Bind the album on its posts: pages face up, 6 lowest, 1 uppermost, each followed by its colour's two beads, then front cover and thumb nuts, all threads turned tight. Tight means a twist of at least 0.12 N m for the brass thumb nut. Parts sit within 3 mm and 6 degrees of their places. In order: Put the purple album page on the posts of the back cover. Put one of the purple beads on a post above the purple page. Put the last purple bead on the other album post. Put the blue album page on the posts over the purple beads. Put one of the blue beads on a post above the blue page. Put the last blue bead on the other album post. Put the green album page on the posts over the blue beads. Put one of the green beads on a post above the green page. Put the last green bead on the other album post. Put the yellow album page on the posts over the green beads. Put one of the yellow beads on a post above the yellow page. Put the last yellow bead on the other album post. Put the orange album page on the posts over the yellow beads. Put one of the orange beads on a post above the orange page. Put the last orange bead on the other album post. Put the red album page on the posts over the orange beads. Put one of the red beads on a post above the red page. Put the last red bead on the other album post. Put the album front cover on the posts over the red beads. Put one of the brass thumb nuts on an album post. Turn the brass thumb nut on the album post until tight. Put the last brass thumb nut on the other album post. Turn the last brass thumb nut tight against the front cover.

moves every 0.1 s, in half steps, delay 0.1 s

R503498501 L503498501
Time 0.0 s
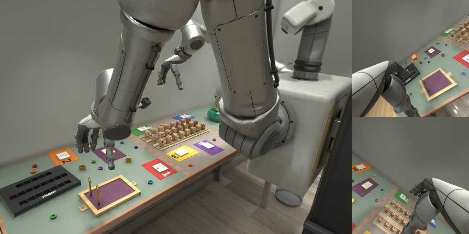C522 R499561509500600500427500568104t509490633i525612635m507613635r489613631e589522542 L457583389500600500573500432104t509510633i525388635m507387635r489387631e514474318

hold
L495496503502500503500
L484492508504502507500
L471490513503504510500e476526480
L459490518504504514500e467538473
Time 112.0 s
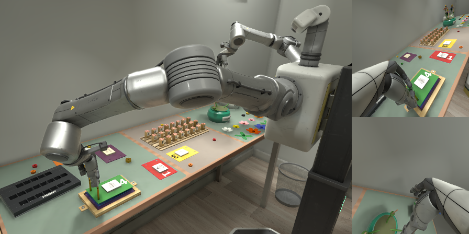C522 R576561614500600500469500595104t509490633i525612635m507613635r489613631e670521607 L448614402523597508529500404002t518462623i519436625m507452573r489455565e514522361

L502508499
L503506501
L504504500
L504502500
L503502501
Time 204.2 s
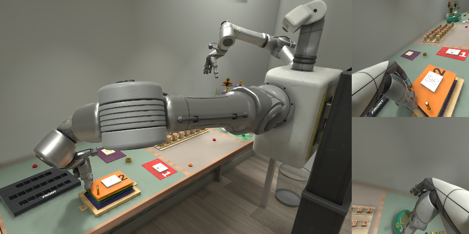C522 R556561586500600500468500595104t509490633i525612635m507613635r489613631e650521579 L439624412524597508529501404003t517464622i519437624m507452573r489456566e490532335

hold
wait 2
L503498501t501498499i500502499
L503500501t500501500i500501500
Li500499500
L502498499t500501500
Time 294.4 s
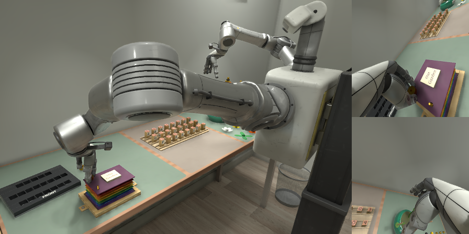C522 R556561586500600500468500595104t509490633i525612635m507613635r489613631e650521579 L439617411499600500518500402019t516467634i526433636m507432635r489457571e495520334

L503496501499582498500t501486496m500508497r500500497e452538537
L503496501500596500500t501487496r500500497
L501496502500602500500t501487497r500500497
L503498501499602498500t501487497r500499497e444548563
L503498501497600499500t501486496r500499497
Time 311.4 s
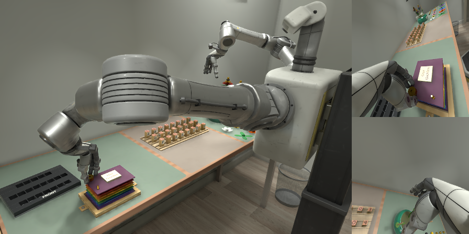C522 R556561586500600500468500595104t509490633i525612635m507613635r489613631e650521579 L439616412501600499496499400029t515472634i526427635m507427635r489457571e491523337

hold
hold
L502498499t500498500i500504500m500503500
L502500499t501496500i500505500m500504500
L502500499i500505500m500504500
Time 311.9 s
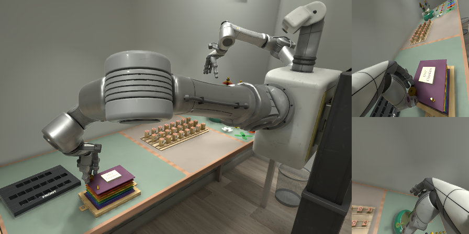C522 R556561586500600500468500595104t509490633i525612635m507613635r489613631e650521579 L439616412500600500500500400028t515472634i526427635m507427635r489457571e492522336

Lt501497500i500505500m500504500
Lt500501500i500505500m500504500
Li500501500m500505500
Lt500497499i499502499m500501499
L503498498500506500500t501491498i499504498m500503498r500499498
L503498498500542500500t501489498i499505498m500503498r500500497
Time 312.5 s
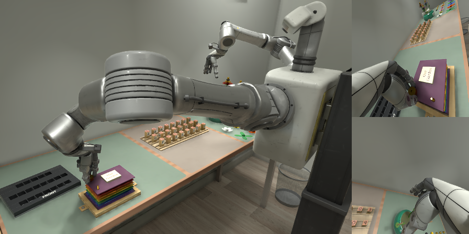C522 R556561586500600500468500595104t509490633i525612635m507613635r489613631e650521579 L439617412500600500500500400020t515470634i526434636m507433636r489457571e492522336

L502498499500582500500t500491498r500500497e453536539
L501498502500600500500t500492498i499505499m500505498r500500497
L501498502500602500500t500491498i499506499m500506498r500500497
L503498501500602500500t500489497i499507498r500500497
L503498501498602501500t500488497r500499497e448540570
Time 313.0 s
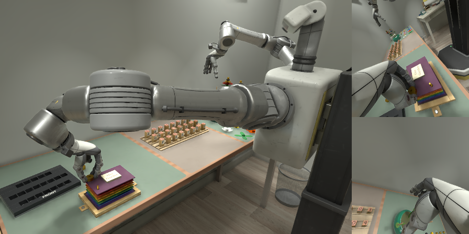C522 R556561586500600500468500595104t509490633i525612635m507613635r489613631e650521579 L439617412499600501436501423018t516467634i526434635m507433635r489456566e482531345

L503498501497604499500t500488497r500499497
L503496501497604499500t500488497r500499497
L503498501498602501500t500488496
L503498501497602502500t500488496r500499498
L503496501497602502500t500488496e482510541
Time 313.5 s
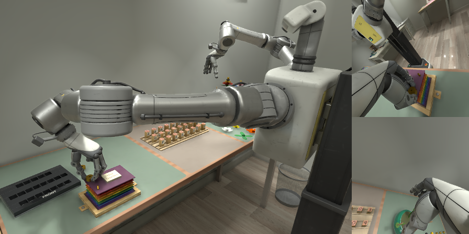C522 R556561586500600500468500595104t509490633i525612635m507613635r489613631e650521579 L439617411501600502400500510017t516468634i526435635m507433635r489455562e472539360

L504496502498602501500t500488497r500498499
L504496502498602501500t500488497
L503498501498596501500t500488497
L504498500498560501500t500488497
L504498500498522501500t500488497
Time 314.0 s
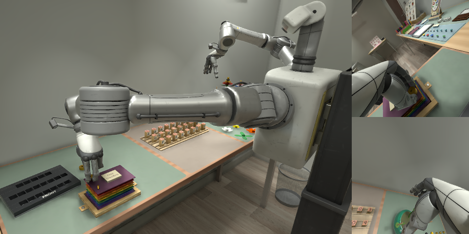C522 R556561586500600500468500595104t509490633i525612635m507613635r489613631e650521579 L439617411501600501449500586017t516468634i526435635m507433635r489453560e470541365

Lt500488497
Lt500488497
Lt500491498i499504499m500504499
Lt500497499i500501499m500501499
L503496501t500501500i500499500m500499500
hold
Lt500501500i500499500m500499500
Lt500501500m500499500
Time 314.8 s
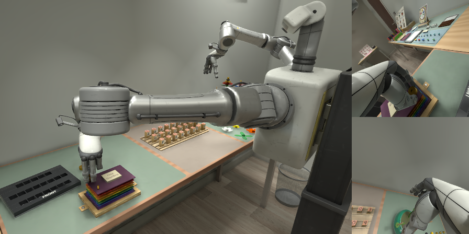C522 R556561586500600500468500595104t509490633i525612635m507613635r489613631e650521579 L439616411501600500458501591020t515469634i526433635m507432635r489453560e470541364

L503498501501492502500t500503500i500497500m500497500
L502498499501456502500t499503500i500496500m500496500
L502498499500416500500m500497500
L502498499500398500500t500501500i499496500m500498500r500502504e499498503
L502498499502396499500m500498500r500501505
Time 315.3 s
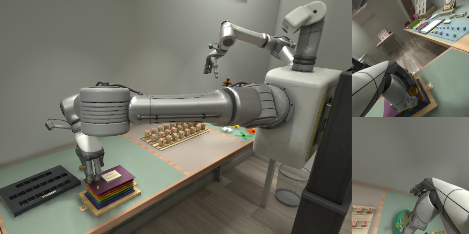C522 R556561586500600500468500595104t509490633i525612635m507613635r489613631e650521579 L439617412500600500424500565028t515472634i526429635m507428635r489453560e470542365

L503496498502396499500r500501506
L503498498500394500500r500501506
L501498497500394500500e522478459
L501496497503394501500r500502504
L503496498503394501500
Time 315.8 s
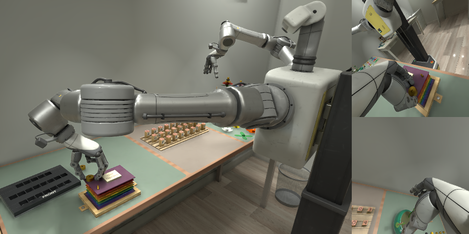C522 R556561586500600500468500595104t509490633i525612635m507613635r489613631e650521579 L439617412500600499402500481030t515473634i525426635m507426635r489455569e474538357

L503496498503396501500
L503498498503396501500
L503498498501394502500
L503498498501396502500
L503496498501404502500
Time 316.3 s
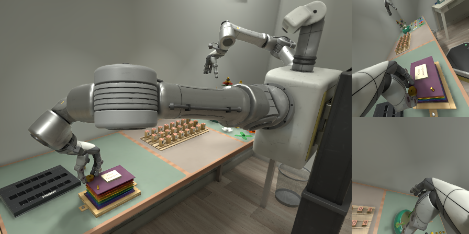C522 R556561586500600500468500595104t509490633i525612635m507613635r489613631e650521579 L439617412500600499463499407030t515473634i525426635m507426635r489457571e486527341

L504496500504438502500
L504496502504478502500
hold
hold
L503500498i500501500m500501500
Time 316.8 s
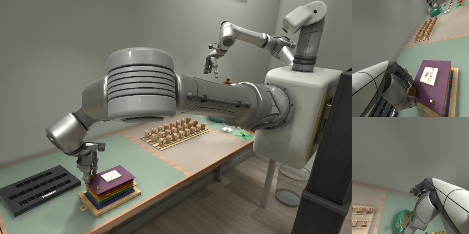C522 R556561586500600500468500595104t509490633i525612635m507613635r489613631e650521579 L439616412500600500509500400030t515473634i525426635m507426635r489457571e493521335

L506500499t501496500i500504500m500505500
L506500499i500505500
Li500505500m500505500
Lt500497500i500505500m500505500
Li500505500m500499500
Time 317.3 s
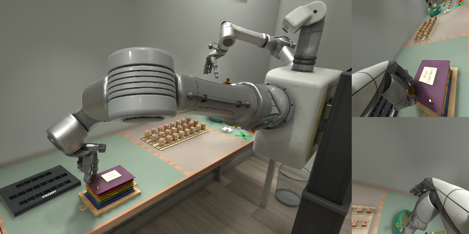C522 R556561586500600500468500595104t509490633i525612635m507613635r489613631e650521579 L439617411500600500509500400022t515469634i525432635m507431635r489457571e493521335

Lt500502500i500505500m500499500
L502498499500506500500t500499500i500501500m500502499
L501500497498542501500t500494499i499503499m500505499r500499499
L502498499500580500500r500500497
L501498502502600499500t500493498m500505498r500500497e445544549
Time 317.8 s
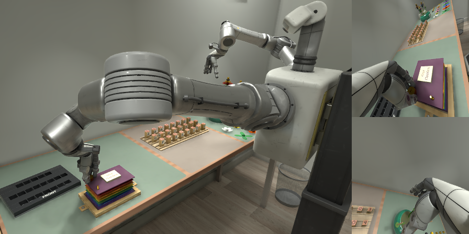C522 R556561586500600500468500595104t509490633i525612635m507613635r489613631e650521579 L439617411499600500487499401019t515468634i525434636m507432635r489456570e492523336

L501498502500604500500t500492498i500504498m500505498r500500497
L503498501500606500500t501490497r500500497
L503498501499606498500t501489497i500505498m499506498r500500497
L503496501497606499500t501487497m499507498r500500497e453542570
L504498502498606501500t501487497i499505499r500499497
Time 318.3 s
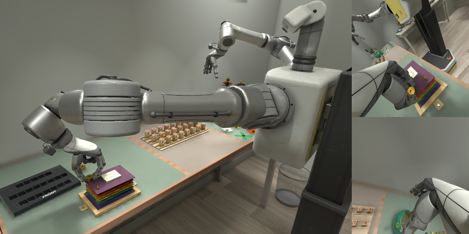C522 R556561586500600500468500595104t509490633i525612635m507613635r489613631e650521579 L439617411500600502410501456017t516468634i526436635m507433635r489457565e478535350

L504498502498606501500t501487497r500499497
L504498502496606500500t501486496e473522556
L504498502497606502500t501486496m501504498r500499498
L504498500498606501500t501487496
L503498498498606501500t500487496i498508497m501502499r500499499
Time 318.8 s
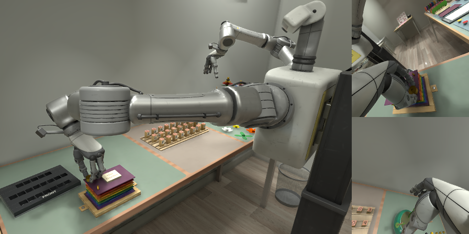C522 R556561586500600500468500595104t509490633i525612635m507613635r489613631e650521579 L439617412501600502414500551016t516467634i526433636m506437634r489455561e471541363

L502498499498602501500t500487496i498509497r500498499e496502509
L502498499498566501500t500488496
L502498499499526503500t500491497i499509497m500501499
Lt499494499
Lt499496499i499508498m500499500
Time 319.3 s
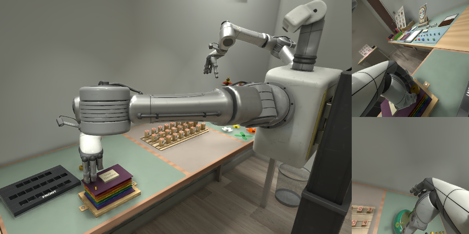C522 R556561586500600500468500595104t509490633i525612635m507613635r489613631e650521579 L439617411501600500458500591014t516465633i525432636m507438633r489453560e470541364

Lt499496499i499506498m500499500
Lt500498499i500502499
L502496499t500499500i500499500
Lt500500499
Li500499500m500499500
Lt500501500i500499500
L502498499500494500500t500502500i500497500m500497500
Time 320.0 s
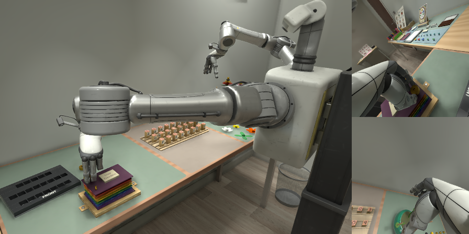C522 R556561586500600500468500595104t509490633i525612635m507613635r489613631e650521579 L439617412501600500458500591018t516468633i525430636m507437633r489453560e470541364

L502498499500460500500t499503500i500496500m500496500
L502498499500420500500i500497500
L502500499500398500500t500501500
L502498499500394500500e503496494
L503498498502394499500t500499500
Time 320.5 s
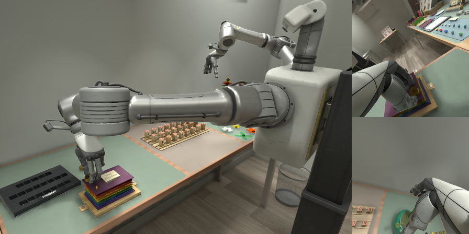C522 R556561586500600500468500595104t509490633i525612635m507613635r489613631e650521579 L439617412500600500419500559026t515472633i525426636m507433633r489453560e470541364

L503496498502394499500
L502496496502394499500
L502498496502394499500e527472451
L502498499502392499500t500498499
L503496498501392502500t501497499
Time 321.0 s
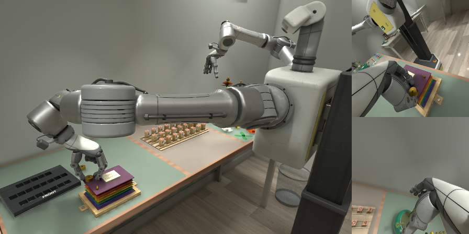C522 R556561586500600500468500595104t509490633i525612635m507613635r489613631e650521579 L439617412500600500406500465027t515473634i525426636m507433633r489453560e476536354

L503496498501394502500
L503496498503394501500
L504498500503396501500
L503498498501400502500
L503496498503432501500m500501500
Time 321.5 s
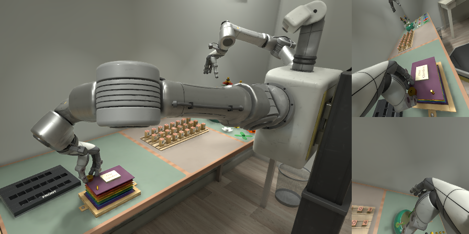C522 R556561586500600500468500595104t509490633i525612635m507613635r489613631e650521579 L439617412500600499479499402025t515470633i525426636m507432633r489453560e489525339

L503496501504472502500t500500501
L503500501
Lm500503500
Lt500502501i500502500m500497502r500503508
L501498497i500506500r500504511
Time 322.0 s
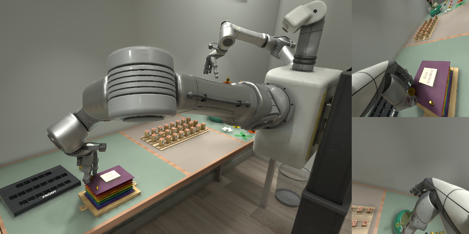C522 R556561586500600500468500595104t509490633i525612635m507613635r489613631e650521579 L439617412499600500510500400026t515471634i525426636m507432634r489453560e493521335

L500500496502500499500
Li500507499
Li500507500m500499500
Lt500498500i500502500m500501500
Lt501493499i499503499m500503499
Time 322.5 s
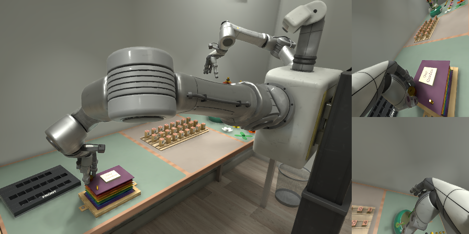C522 R556561586500600500468500595104t509490633i525612635m507613635r489613631e650521579 L439617411500600501510501400026t515473634i526434636m507429635r489457571e493521335

Lt501488497i499505497m500506498r500500497
L501498497500504500500t501486496i499507497m499506497
L501498497498536501500t500492498i499505498m500503499r500500497
L502498499498576501500t500493498i499506498m500504499r500500497
L501498502500598500500t500492498m500505499r500500497
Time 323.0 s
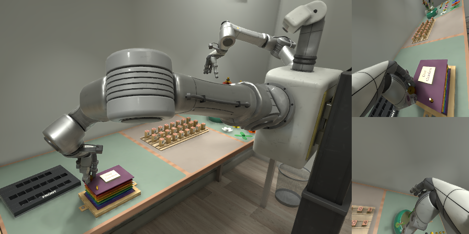C522 R556561586500600500468500595104t509490633i525612635m507613635r489613631e650521579 L439617411500600500498500400018t516467633i526435635m506431634r489457568e492522336

L501498502502602499500t500491498i499508498r500500497e443548557
L502496499501570497500t500489498m500506498r500499497
L501496502499528498500t500490498i499505499r500499497
Lt500491497i499502499m500508496r500499497
Lt499491497m500508497r500499498
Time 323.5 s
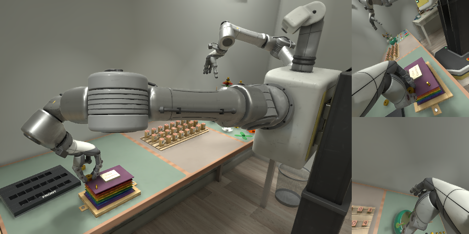C522 R556561586500600500468500595104t509490633i525612635m507613635r489613631e650521579 L439617411500600501437501422015t516465633i526438634m506431635r489456564e482531345

L503498501t499491497
Lt499492498r500498499
Lt499492498m500509497
Lt499492497
Lt498491497
Lt498491497m501509496
Lt498491498
Lt498491498i500502500
L503498501500518500500t498491498m500507497
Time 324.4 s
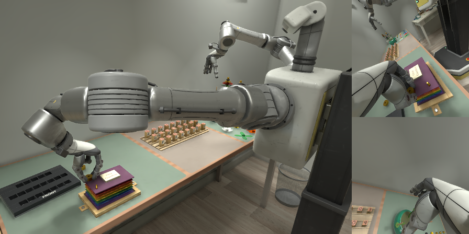C522 R556561586500600500468500595104t509490633i525612635m507613635r489613631e650521579 L439617411500600501437501423015t516465633i525438634m506431635r489454561e482531346

L503498501498558501500t498491497
L501498502498590501500t498491498i499503499m500509497
L502498503500604500500t498490498i499504499m500510497
L502498503500590500500t497491497
L504500502499548498500t501489497m500504499
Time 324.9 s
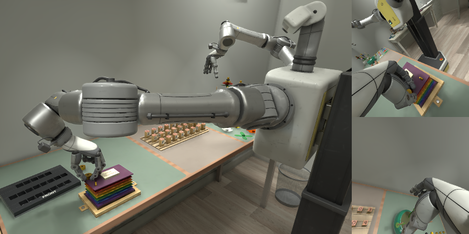C522 R556561586500600500468500595104t509490633i525612635m507613635r489613631e650521579 L439617411500600501405500470010t516464633i524441634m507435634r489454561e475537355

Lt501488497i500502500m500502500
L506500503498504501500t501488497i500501500
L506500506t501489497m500503499
Lt501490497i500501500m500504499
Lt501490497i500501500
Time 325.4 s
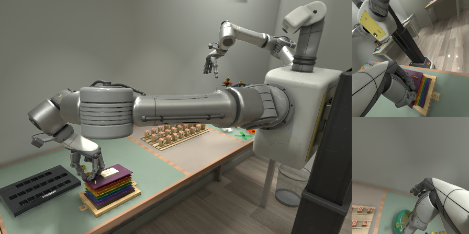C522 R556561586500600500468499595104t509490633i525612635m507613635r489613631e650521579 L438617410500600500400500491003t517461633i524445633m507438633r489454561e473539358

Lt501489497i500501500
Lt501489497i500501500
Lt501489497
L506500503t500494498i501497501m499500500r500501502
L507500500t499501500i501490502m500496501r500501506
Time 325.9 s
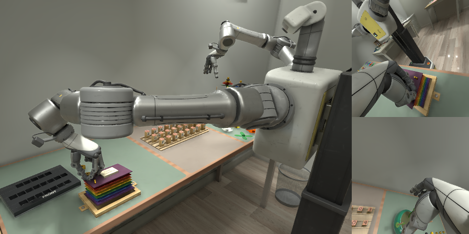C522 R556561586500600500468500595104t509490633i525612635m507613635r489613631e650521579 L438617411500600500400500491000t517460633i524447633m507440633r489454561e473539358

L509500499t499506501i502486503m500493502r500503510e499496503
L511500498t499507502i501486503m500493502
L511500498t499507501i501487502m500496501r500501505
L510500497t499506501i501488502
L510502497i501490502
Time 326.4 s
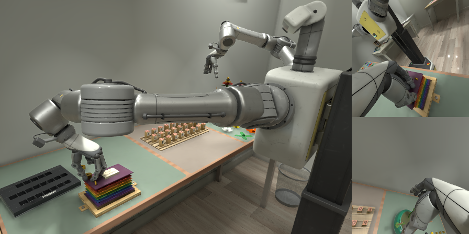C522 R556561586500600500468500595104t509490633i525612635m507613635r489613631e650521579 L440616410500600500400500491014t516464634i525437634m507433635r489457571e474538357

L508500498t499504501i501492502
L508500498t499504501i501494502
Li501496501
L503500498i501498501
Li501500500
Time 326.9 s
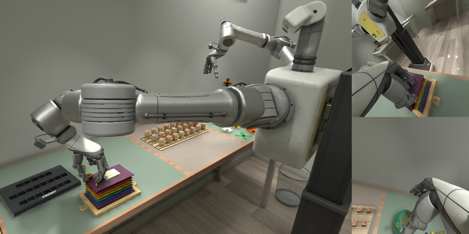C522 R556561586500600500468500595104t509490633i525612635m507613635r489613631e650521579 L441617409500600500400500491021t516467635i526428636m507432635r489456571e475537356

hold
L503500501t500502500i500502500
Li500502500
Lt499503500i499501500m500498500
L502498499t499507500i499496500m500494500
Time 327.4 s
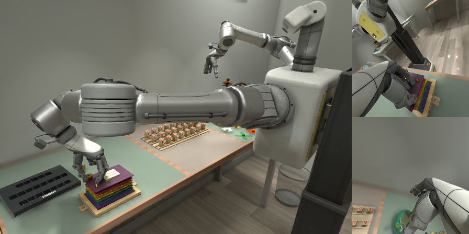C522 R556561586500600500468500595104t509490633i525612635m507613635r489613631e650521579 L441617409500600500400500491021t516468635i527429636m507432635r489456571e475537356

Lt498512499i499492499m500491500
L502498496t498513499i500491499m500492500
L502496496i500496499
L501496497t500500501
Lt501496500i500501500
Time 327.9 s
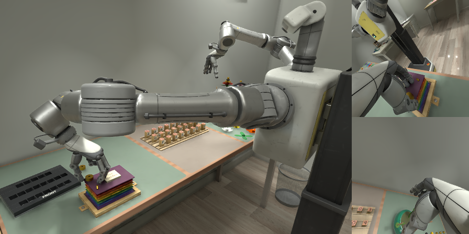C522 R556561586500600500468500595104t509490633i525612635m507613635r489613631e650521579 L441617408500600500400500491043t513481634i526421635m507423635r489456571e475537355

L500498500t501495500
hold
hold
hold
L501498502t500498500i500503500m500503500
L496498505i500501500m500501500
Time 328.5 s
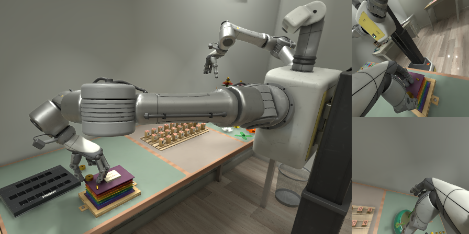C522 R556561586500600500468500595104t509490633i525612635m507613635r489613631e650521579 L440617408500600500400500491038t514477634i526422635m507422635r489456571e475537356

L494498510t500494499i500502500m500503499r500500498
L496498514500498500500t500499500m500501500r500501500
L498498513500490500500t500499500m500502500r500501500
L499498510500482500500t500494499i500504499m500504499r500500499
L500498507501474502500t500501500i500499500m500501500r500499500
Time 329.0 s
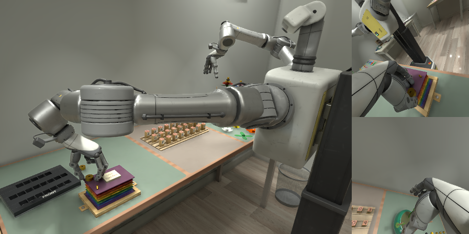C522 R556561586500600500468500595104t509490633i525612635m507613635r489613631e650521579 L439617411501600500401501488033t515473634i526425635m507425635r489457571e474538358

L500498504501462502500i500500501m500498501
L501498502500434500500t499503501m500497501
L503496501502408499500
L503496498503398501500e544456441
L503496498501402502500
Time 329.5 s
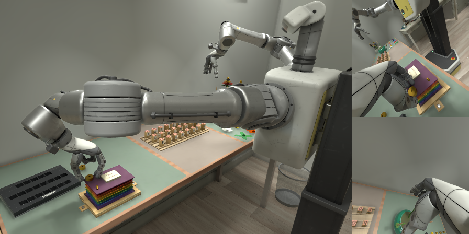C522 R556561586500600500468500595104t509490633i525612635m507613635r489613631e650521579 L438617412501600500426500432033t515474634i526425636m507425635r489456571e478535350

L503496501503438501500
hold
hold
hold
hold
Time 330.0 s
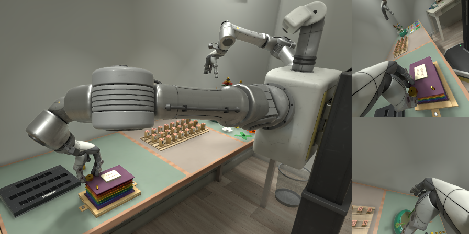C522 R556561586500600500468500595104t509490633i525612635m507613635r489613631e650521579 L438617412500600501456501410033t515474634i526425636m507425635r489456571e485528343

L503496498
L505496497
hold
hold
L502498499
hold
